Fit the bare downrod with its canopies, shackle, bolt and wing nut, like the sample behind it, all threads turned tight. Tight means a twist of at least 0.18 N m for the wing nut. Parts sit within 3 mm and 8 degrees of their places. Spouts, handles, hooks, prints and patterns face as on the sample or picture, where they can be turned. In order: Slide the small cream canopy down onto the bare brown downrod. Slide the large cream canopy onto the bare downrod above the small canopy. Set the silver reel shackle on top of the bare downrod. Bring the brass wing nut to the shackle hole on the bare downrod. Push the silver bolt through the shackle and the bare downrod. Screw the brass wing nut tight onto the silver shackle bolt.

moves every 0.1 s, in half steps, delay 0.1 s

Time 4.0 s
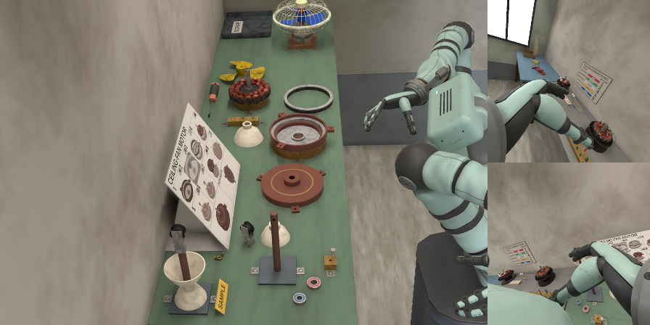C537 R567705542479538410402490519081t513490603i518589604m503590605e630701643 L571695417411540523524499597081t513510603i518411604m503411605e569686482

hold
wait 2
R500486508497494505500t500504501i500496501m500496500 L499498502497494495500t500496501i500504501m500504500
R494474518495486512500t500510501i500490501m500490500 L491496506493488489500t500490501i500510501m500510500
R485466531490480517500t500511501i500487501m500488500 L483494513490482484500t500489501i500513501m500512500
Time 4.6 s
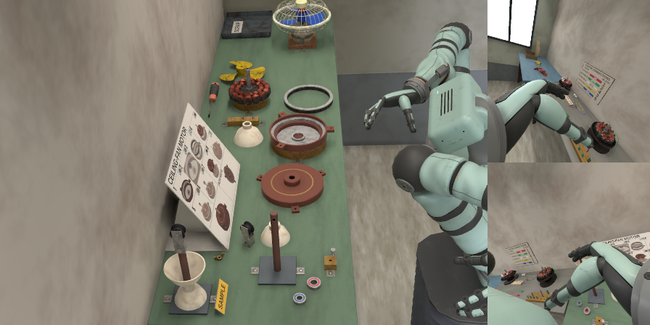C537 R566702543482535408402487514078t513494604i518584606m503585605e626705646 L571695417412544518520500598078t513506604i518416605m503415605e565690483

R477462541487476522500t500512500i500489500m500488500 L479494516486478479500t500488500i500512500m500512500
R469464547486478526500t500511500i500490500m500488500 L480494518484476477500t500489500i500510500m500512500
R459470552486482528500t500505500i500498500m500498500 L481494515484474477500t500495500i500502500m500502500
R450480554487488532500t501519498i500488499m500493499 L483494513484474477500t501481498i500512499m500507499
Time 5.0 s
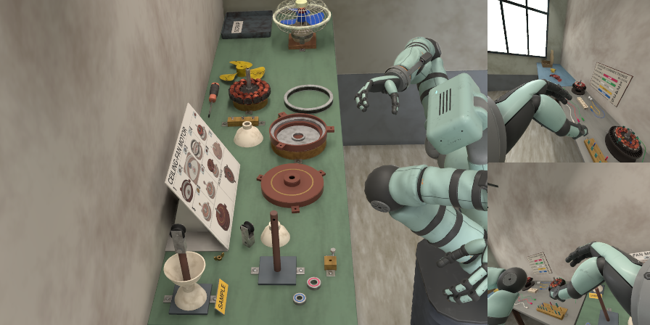C537 R559695554492524403405469500052t513507605i518571606m503572605e608724658 L566695420420559496502510599052t513493605i518429606m504428605e553705484

R438490555488496534500t500503500i500497500m500497500 L480494511482474480500t500499500i500500499m500501500
R427506554490504533500t501514498i500490499m500492499 L480494511482476480500t501484498i500511499m500508499
R418518552494510533500t500494500i500503500m500500501 L481496513482476478500t499505500i500497500m500501500
R419530547500518531500m500501500 L481496513482476478500
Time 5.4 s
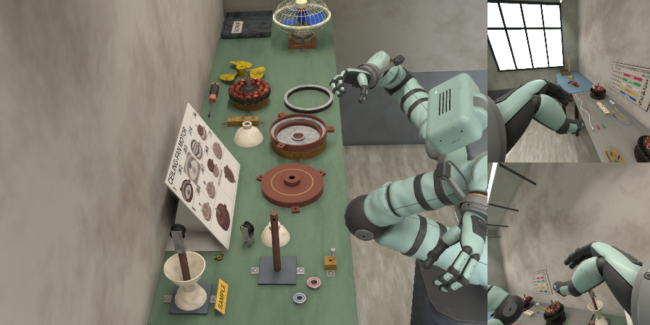C537 R542696566486514402416446504035t513518604i518564605m503566605e594748660 L561695423434570472486525596034t513482604i518436605m504433605e545722482

R422540540503524528500 L481494513482476480500
R425546538508528523500m500501500 L483494513482474480500
R430550534513530519500 L485494512482474478500
R434554531515530517500 L485494512482476478500
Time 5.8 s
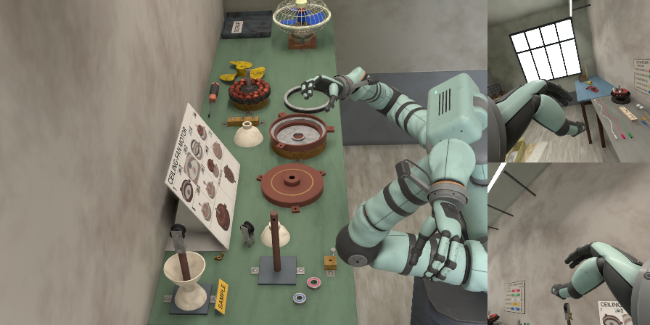C537 R524706575465515408429431516046t513510604i518568605m503569605e591762657 L557694425454574451473541587045t512489604i518432605m504432605e541735477

R437554526516530515500 L485492512482476480500
R440556525519530512500 L485492512482476480500
R446554524519530510500 L485492512482476478500
R462540522511522501500 L487492514482476478500
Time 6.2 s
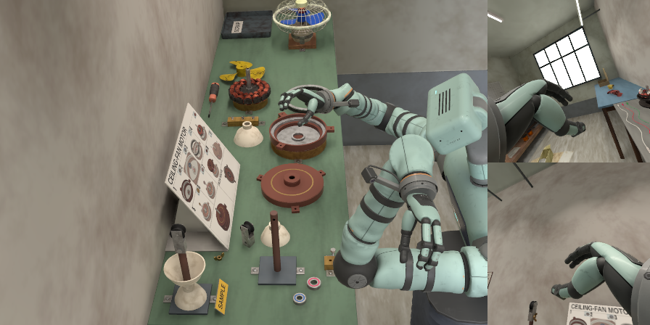C537 R510720582443522421441422520046t513510604i518568605m503569605e588774654 L554692428477571434466558574045t512489604i518431605m504432605e540744471

R476526520502514491500 L489492515482476478500
R481524532497514480500 L492490517482476478500
R481528546497520472500 L494488518482476480500e501528487
R479532563497522470500 L495488520484476479500
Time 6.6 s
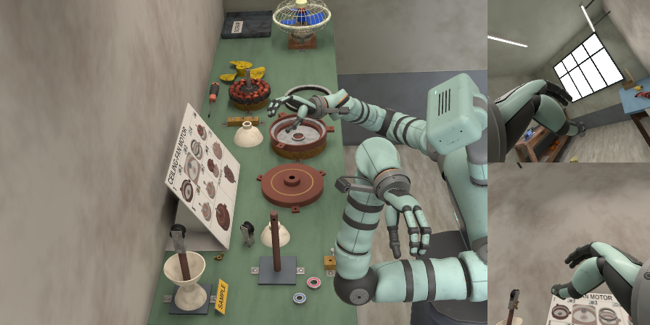C537 R504727590437530428434431529046t513510604i518568605m503569605e590775654 L552690432502563422465573558045t512489604i518431605m504432605e540751467

R480534575495524470500 L495488522484474477500
R482536585493524471500 L498488523484474477500
R484536591493524471500 L502488524484474477500
R485536595495524472500 L505488530484474479500
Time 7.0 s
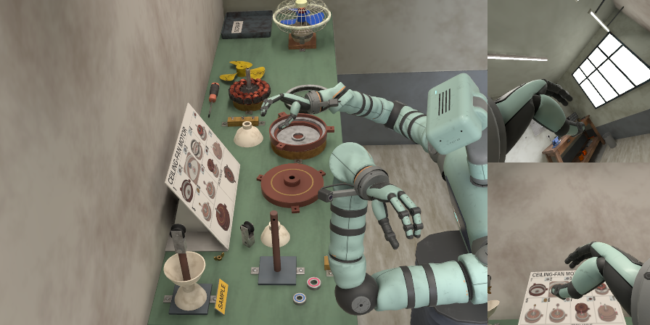C537 R499736609434541437427448544046t513510604i518568605m503569605e599771659 L552688438528550418469585541045t512489604i518431605m504432605e540755464

R485536597496524476500 L506488533484472479500
R485536597497524478500 L507488537484472479500
R487536596497524478500 L508488539485472481500
R488536598495526479500 L511490543485472481500
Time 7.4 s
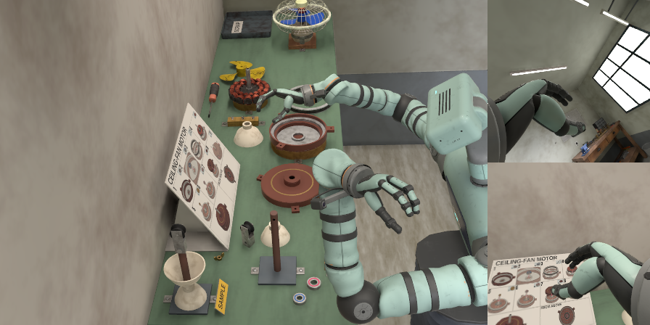C537 R495745631432551447428463558046t513510604i518568605m503569605e605767661 L554685447552534422476594524045t512489604i518431605m504432605e541757461

R488536598495526479500 L512490548485470481500
R487536596497524478500 L511490553485470481500
R487538596497524480500 L512492555485470481500
R487538596495526481500 L512496557483470484500
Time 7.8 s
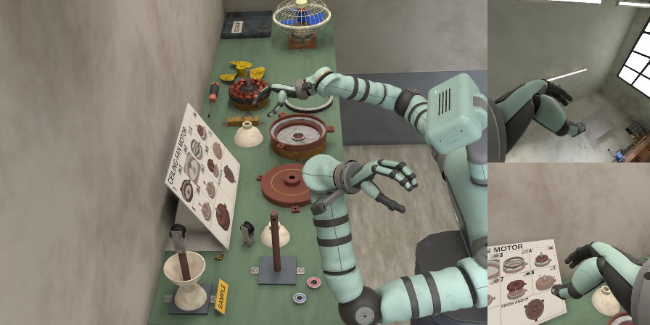C537 R492755654432560458435477572046t513510604i518568605m503569605e606763662 L556683459572516433486599508045t512489604i518431605m504432605e541760458

R487540596497528480500 L513498561483470484500
R487542594497530480500 L512498563483470484500
R486544590497530478500 L512500563482470484500
R484546584497532478500 L510502565482470484500
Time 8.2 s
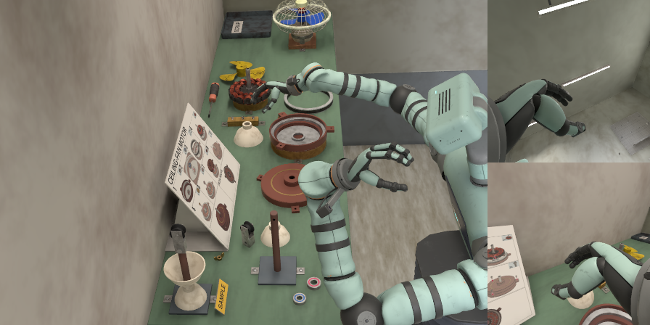C537 R489765675435569469449490585046t513510604i518568605m503569605e601760661 L559682474586498450499600493045t512489604i518431605m504432605e542762455

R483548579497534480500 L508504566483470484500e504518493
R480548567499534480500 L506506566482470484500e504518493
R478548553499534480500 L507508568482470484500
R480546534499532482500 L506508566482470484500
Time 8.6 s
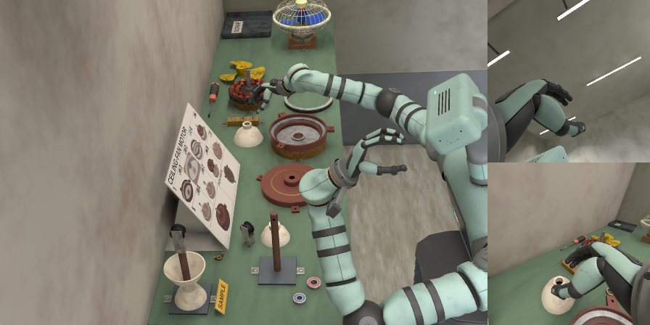C537 R484778692440578483471499596046t513510604i518568605m503569605e588761657 L560683491594481471514597481045t512489604i518431605m504432605e543766454

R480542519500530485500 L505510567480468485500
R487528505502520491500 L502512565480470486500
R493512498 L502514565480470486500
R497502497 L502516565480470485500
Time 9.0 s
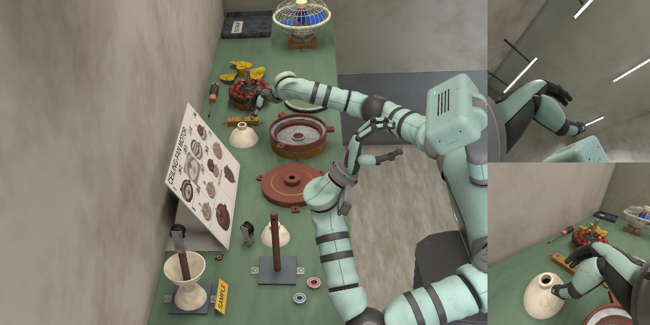C537 R481785695445583491485500599046t513510604i518568605m503569605e580763652 L560686507594467497531591472045t512489604i518431605m504432605e544768451

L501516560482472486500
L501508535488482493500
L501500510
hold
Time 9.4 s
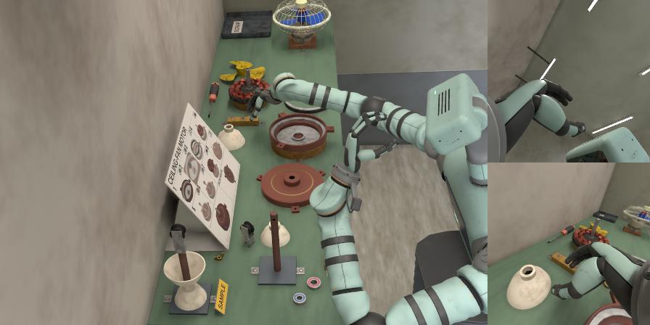C537 R481785695445583491485500599046t513510604i518568605m503569605e580763652 L559689516591462513540586468045t512489604i518431605m504432605e545769450

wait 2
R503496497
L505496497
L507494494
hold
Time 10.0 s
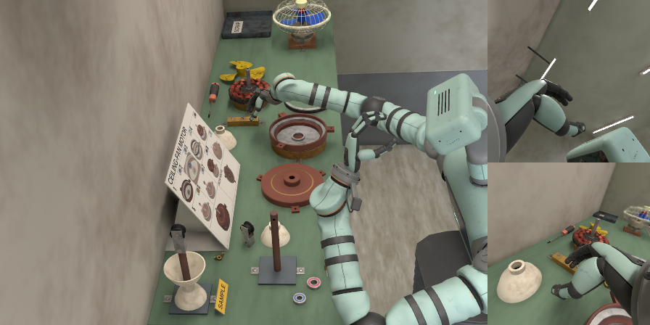C537 R481785695445583491485500599046t513510604i518568605m503569605e580763652 L560688516591462513540586468045t512489604i518431605m504432605e545769449

hold
hold
B500498504
B502490517
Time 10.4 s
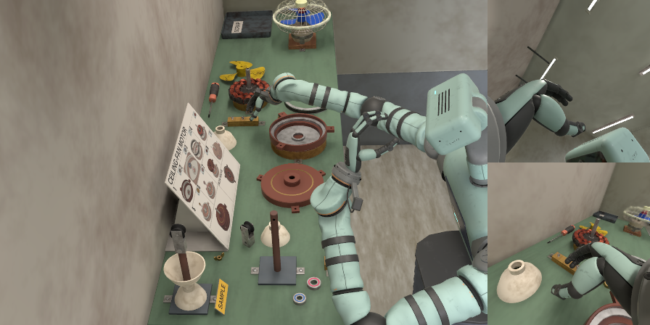C537 R480785694445583491484500599046t513510604i518568605m503569605e579763652 L560688516591462513540586468045t512489604i518431605m504432605e545769449

B503480532
B504476539
B503481532
B502491515
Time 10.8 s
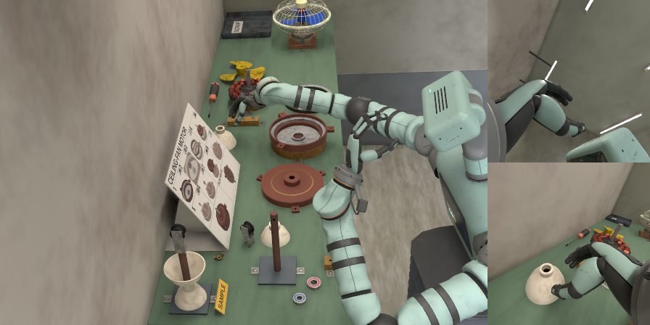C537 R463786687446583485475500597046t513510604i518568605m503569605e565763654 L559688518590462522544586472045t512489604i518431605m504432605e552769448

hold
hold
hold
hold
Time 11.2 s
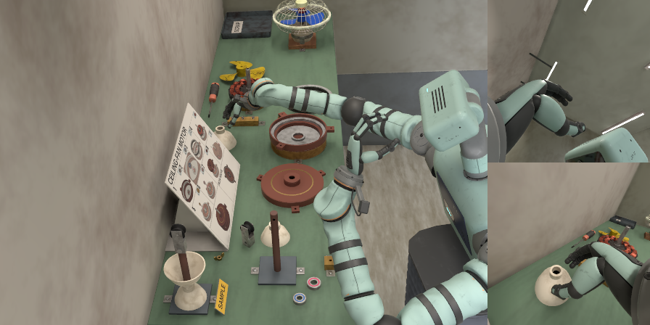C537 R462785684446583486474500597046t513510604i518568605m503569605e565763654 L560688515590462522543586473045t512489604i518431605m504432605e552769448

hold
hold
hold
hold
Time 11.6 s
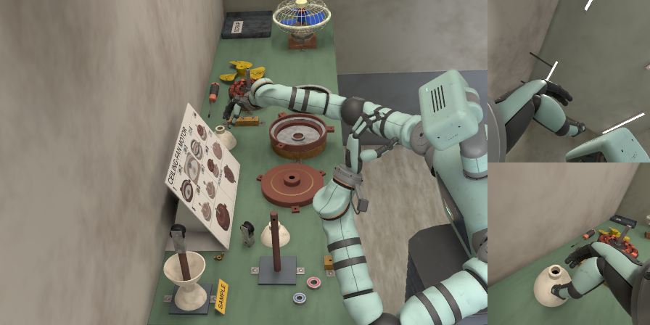C537 R462786685446583485474500597046t513510604i518568605m503569605e565763654 L560688516590462522544586473045t512489604i518431605m504432605e552769448

hold
R501490504500504500500 L496502517499494494500
R497486508500510500500 L487510534498488486500
R490488516500514500500 L479516549497482480500
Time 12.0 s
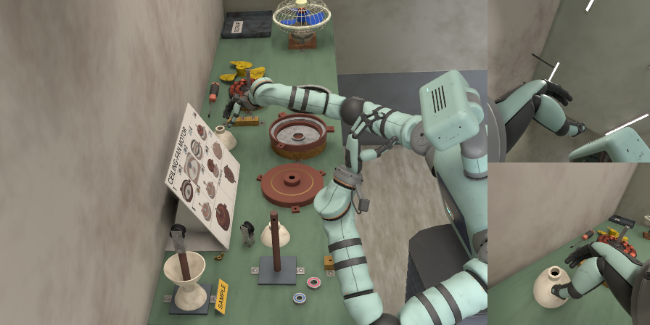C537 R462784687445583487478500597046t513510604i518568605m503569605e563763653 L558689520586457527549583474045t512489604i518431605m504432605e552771450

R484496518500514500500 L472522560493476477500
R487500510502510500500 L468528563487474478500
R494504501502504500500 L470532563483474480500
L470536561477476481500
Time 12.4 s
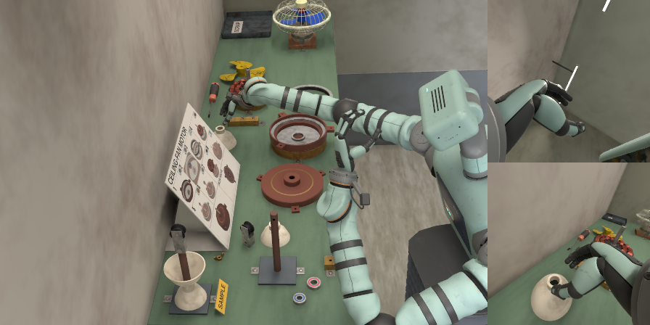C537 R458785690445583492485500599046t513510604i518568605m503569605e557761648 L550695535572447545566572478045t512489604i518431605m504432605e553779457

L473538554475478483500
L481530539480484489500
L493520523485488494500
L501516518481484495500
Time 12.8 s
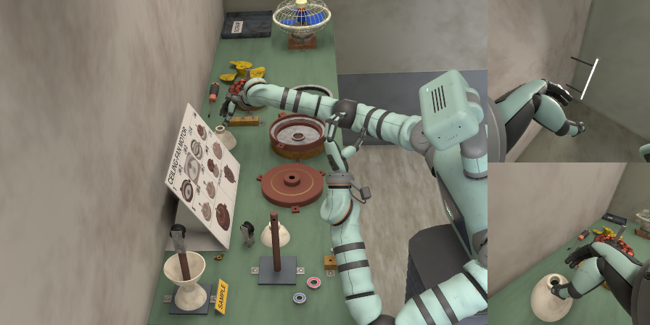C537 R458785690445583492485500599046t513510604i518568605m503569605e557761648 L545703545560449561575562477045t512489604i518431605m504432605e554783459

L506516517473480492500
L510518517471478492500
L512520514471478492500
L512524514469478492500
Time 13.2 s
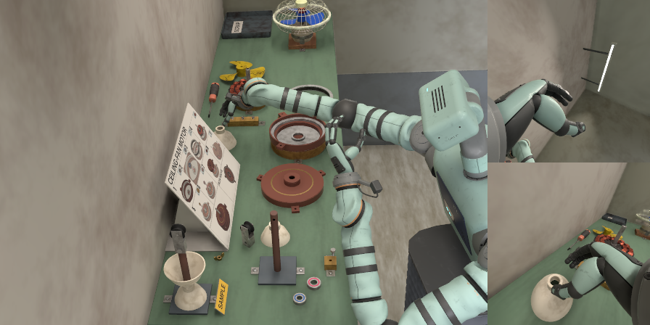C537 R458785690445583492485500599046t513510604i518568605m503569605e557761648 L546708550546461579582552478045t512489604i518431605m504432605e557788459

L508528513469480492500
L504532512469480492500e500492484
L500536512467480493500e497486480
L493540509467482495500e497484478
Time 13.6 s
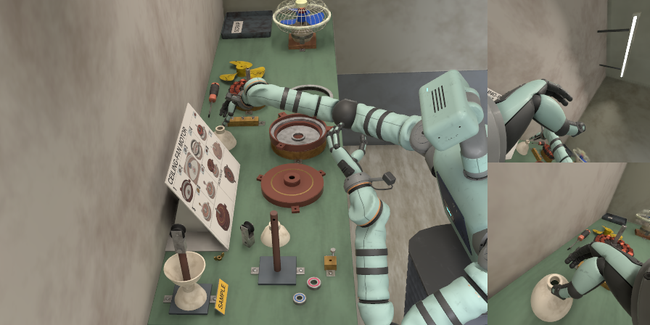C537 R458785690445583492485500599046t513510604i518568605m503569605e557761648 L546716553531479593589541480045t512489604i518431605m504432605e557788458

L487546508467482495500e495480477
L479550509467482493500e494476475
R504496497 L471554508467484493500e494472475
L465558507467484495500e494472475
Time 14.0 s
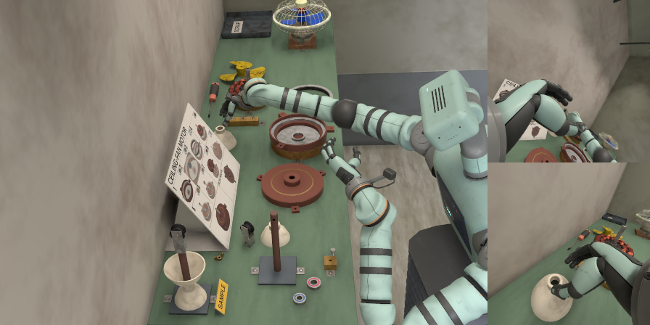C537 R458785690445583492485500599046t513510604i518568605m503569605e557761648 L540728556518502598593532482045t512489604i518431605m504432605e557784453

L456564506465484495500
L450568505465484493500
L444570504465486493500
L440572504465486493500
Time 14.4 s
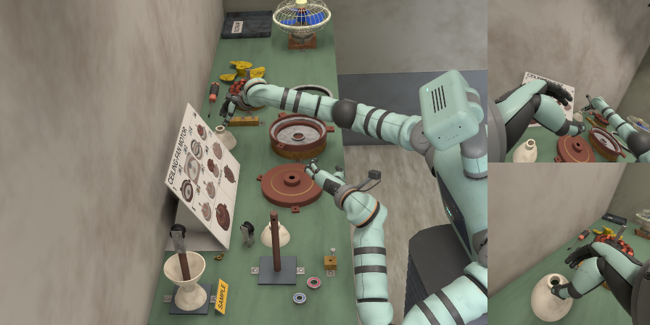C537 R458785690445583492485500599046t513510604i518568605m503569605e557761648 L529745557508527596596523486045t512489604i518431605m504432605e555778449

L436572505465486493500
L434574505465488493500
L434574505466488491500
L436574507466488491500
